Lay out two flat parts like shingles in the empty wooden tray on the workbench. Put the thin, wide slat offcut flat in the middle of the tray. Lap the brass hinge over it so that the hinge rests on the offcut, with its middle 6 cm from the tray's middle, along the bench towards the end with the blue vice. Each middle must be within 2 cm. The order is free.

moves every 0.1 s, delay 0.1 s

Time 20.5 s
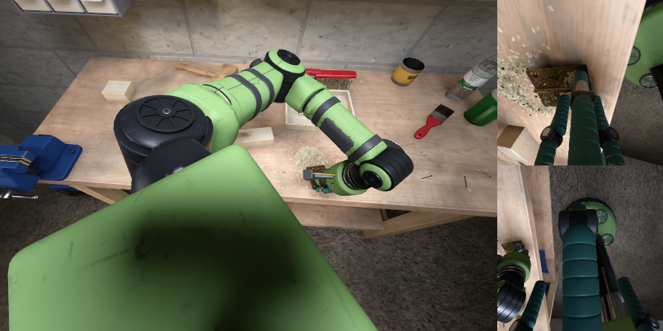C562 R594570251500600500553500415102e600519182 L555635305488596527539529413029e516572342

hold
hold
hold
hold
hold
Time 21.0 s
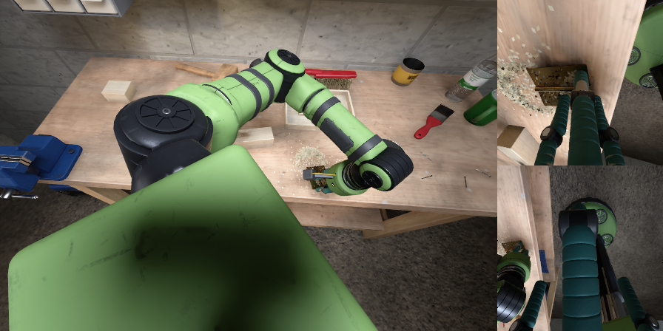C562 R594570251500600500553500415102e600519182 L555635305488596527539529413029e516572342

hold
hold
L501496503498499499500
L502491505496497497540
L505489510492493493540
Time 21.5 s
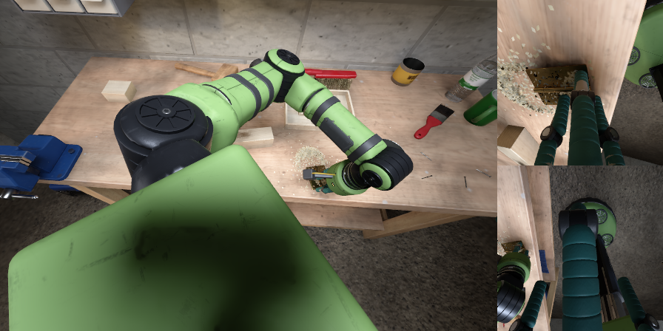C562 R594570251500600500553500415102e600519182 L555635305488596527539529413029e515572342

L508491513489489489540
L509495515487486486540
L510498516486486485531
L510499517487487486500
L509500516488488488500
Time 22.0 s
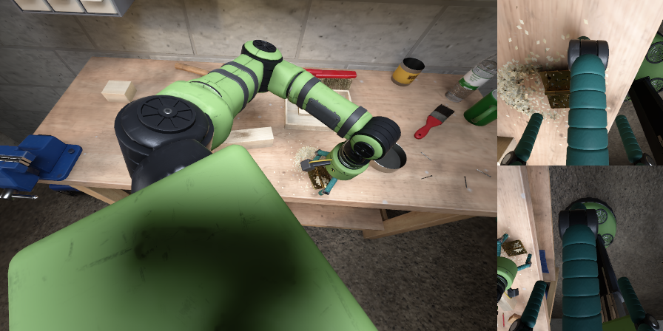C562 R594570251500600500553500415102e600519182 L557632309500599512554510417102e505571348

L506500511492492492500
hold
L501500502
hold
hold
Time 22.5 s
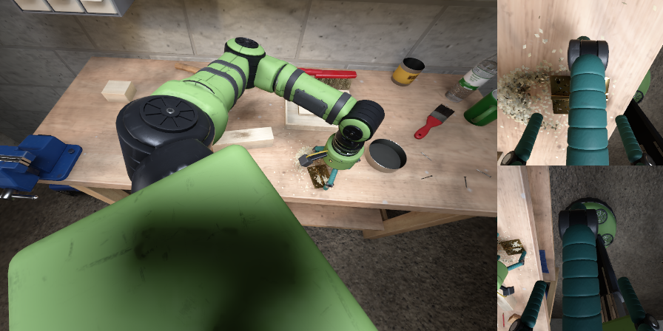C562 R594570251500600500553500415102e600519182 L560632314510600501563495423102e496571351

hold
hold
hold
hold
hold
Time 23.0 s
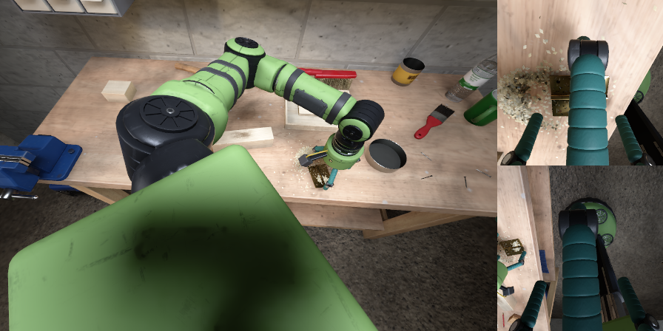C562 R594570251500600500553500415102e600519182 L560632314510600501563495423102e496571351

hold
hold
hold
hold
hold
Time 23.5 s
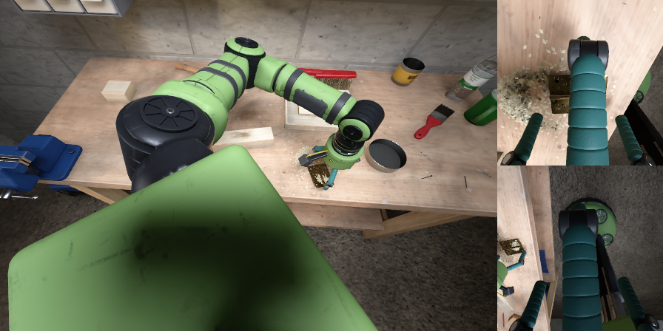C562 R593570251500600500553500415102e600519182 L560632314510600501563495423102e496571351

hold
hold
hold
hold
hold
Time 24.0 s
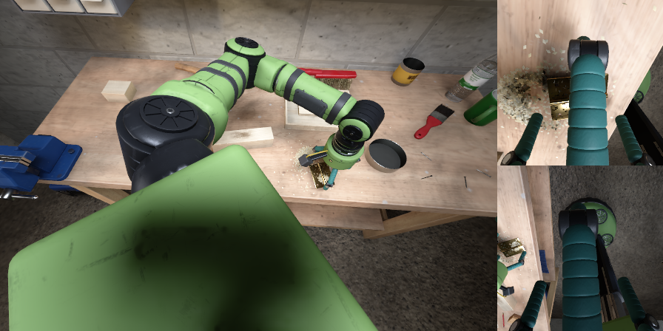C562 R593570251500600500553500415102e600519182 L560632314510600501563495423102e496571351

hold
hold
hold
hold
hold
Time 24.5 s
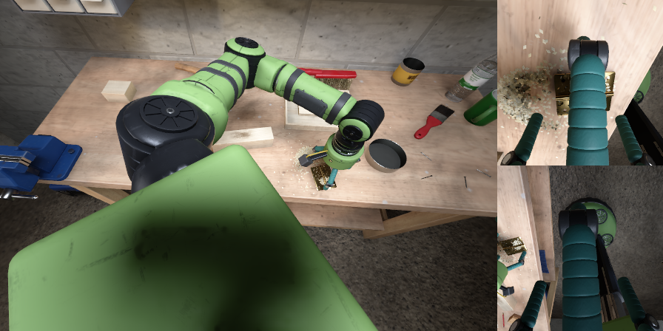C562 R594570251500600500553500415102e600519182 L560632314510600501563495423102e496571351

hold
hold
hold
hold
hold
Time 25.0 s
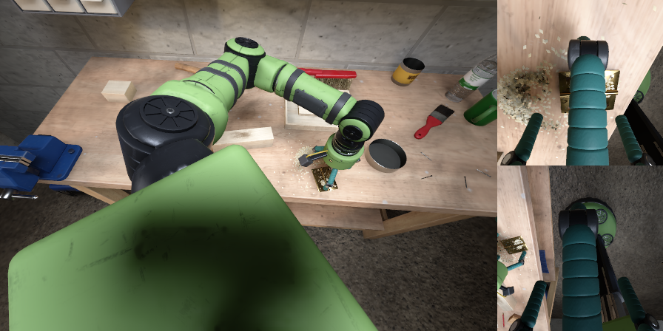C562 R594570251500600500553500415102e600519182 L560632314510600501563495423102e496571351

hold
hold
hold
hold
hold
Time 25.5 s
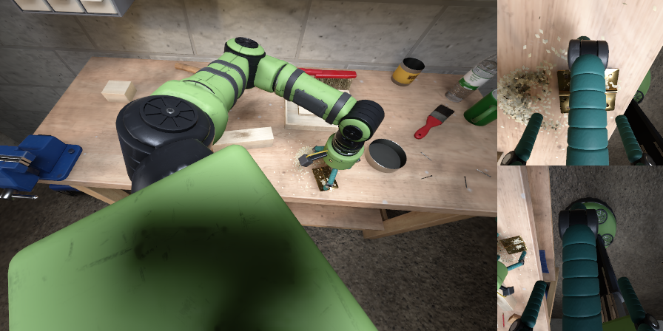C562 R594570251500600500553500415102e600519182 L560632314510600501563495423102e496571351

hold
hold
hold
hold
hold
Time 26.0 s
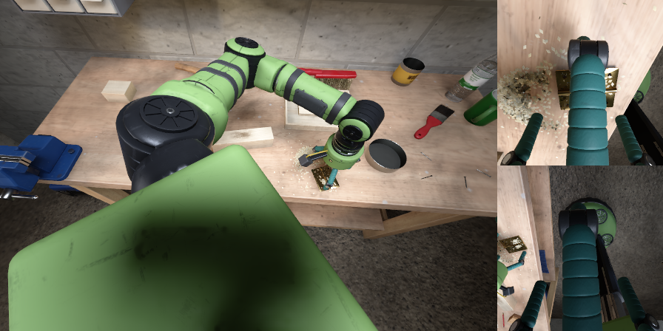C562 R594570251500600500553500415102e600519182 L560632314510600501563495423102e496571351

hold
hold
hold
hold
hold
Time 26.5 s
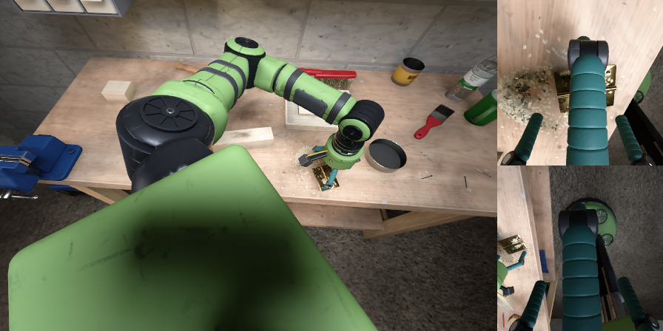C562 R594570251500600500553500415102e600519182 L560632314510600501563495423102e496571351

hold
hold
hold
hold
hold
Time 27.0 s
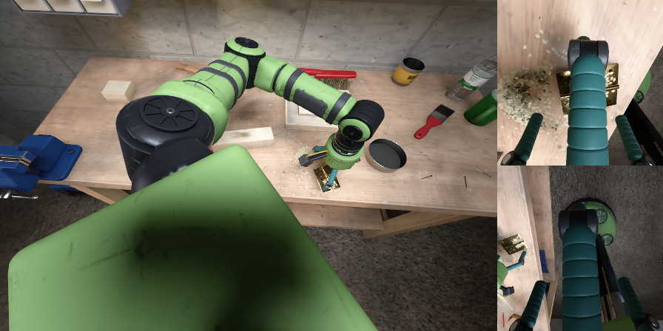C562 R593570251500600500553500415102e600519182 L560632314510600501563495423102e496571351

hold
hold
hold
hold
hold
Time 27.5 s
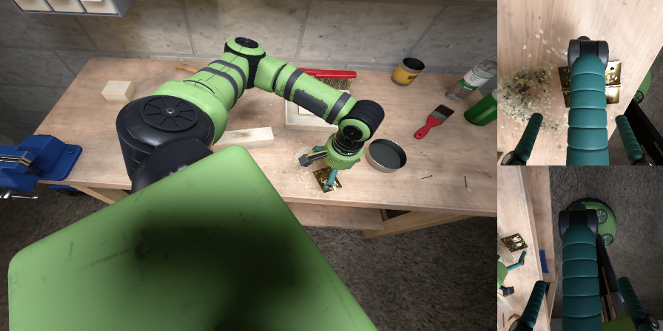C562 R594570251500600500553500415102e600519182 L560632314510600501563495423102e496571351

hold
hold
hold
hold
hold
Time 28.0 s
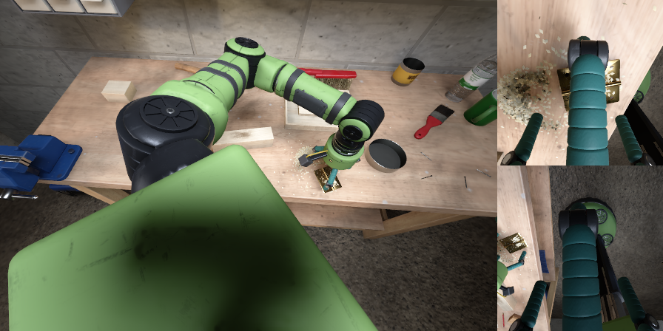C562 R594570251500600500553500415102e600519182 L560632314510600501563495423102e496571351

hold
hold
hold
hold
hold
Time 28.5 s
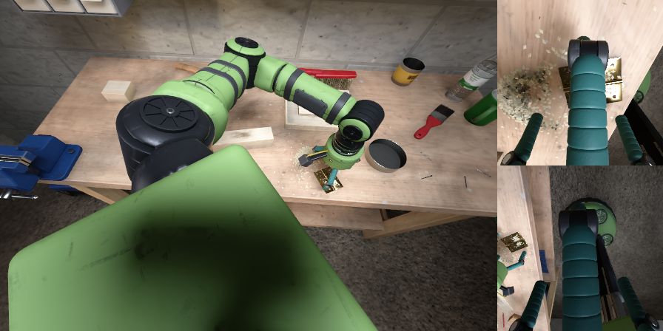C562 R594570251500600500553500415102e600519182 L560632314510600501563495423102e496571351

hold
hold
hold
hold
hold
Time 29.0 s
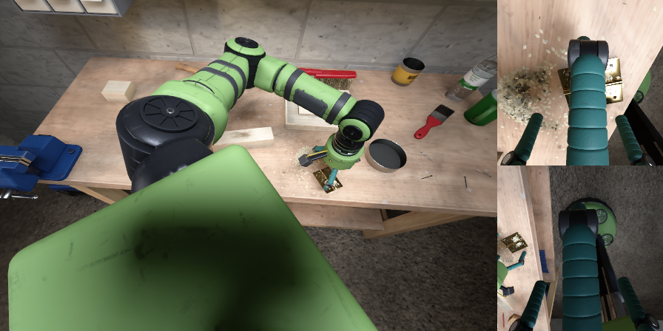C562 R594570251500600500553500415102e600519182 L560632314510600501563495423102e496571351

hold
hold
hold
hold
hold
